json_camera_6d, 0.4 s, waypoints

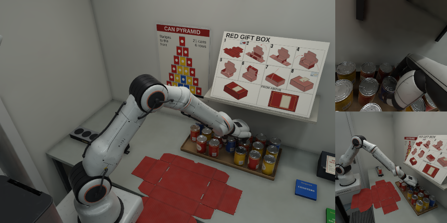R 330 144 1356, 0 62 79, 87 -39 31, 28, tips 21 33 176, 21 100 177, 9 64 89, -14 60 80, -31 59 72. Base. Camera 1011, -6 -81 -58
{"arm": {"position": [0.330, 0.144, 1.356], "rotation": [-0.499, -0.679, 0.538, 0.867, -0.394, 0.306], "gripper": 0.028, "thumb": [0.021, 0.033, 0.176], "index": [0.021, 0.100, 0.177], "middle": [0.009, 0.064, 0.089], "ring": [-0.014, 0.060, 0.080], "little": [-0.031, 0.059, 0.072]}, "base": [0.000, 0.000, 0.000]}

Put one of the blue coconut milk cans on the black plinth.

{"arm": {"position": [0.320, 0.125, 1.322], "rotation": [-0.565, -0.651, 0.507, 0.825, -0.432, 0.365], "gripper": 0.012, "thumb": [0.024, 0.064, 0.168], "index": [0.025, 0.071, 0.169], "middle": [0.009, 0.064, 0.089], "ring": [-0.014, 0.060, 0.079], "little": [-0.030, 0.059, 0.073]}, "base": [0.000, 0.000, 0.000]}
